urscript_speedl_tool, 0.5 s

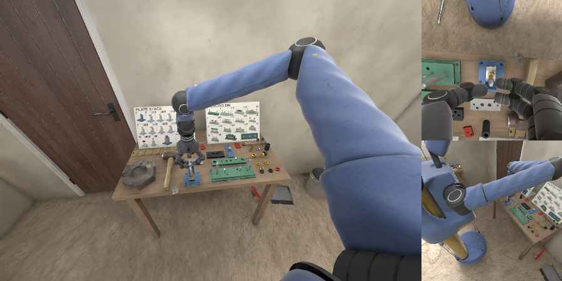R -112 573 512, -2 100 -1, -99 -2 -13, 12, tips 0 -19 159, 15 16 160, -15 16 160. Base. Head -14 38. Camera 1502, 0 62 78, 100 0 0

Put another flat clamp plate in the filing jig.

speedl(in_tool([0.025, 0.042, -0.021, 0.00, 0.03, -1.32]), a=5)
rq_move(203)
set_thumb([0.000, 0.000, -0.002])
set_index([0.000, 0.000, 0.000])
set_middle([0.000, 0.000, 0.000])
set_base([0.000, 0.000, 0.000])
set_head([0.00, 0.00])
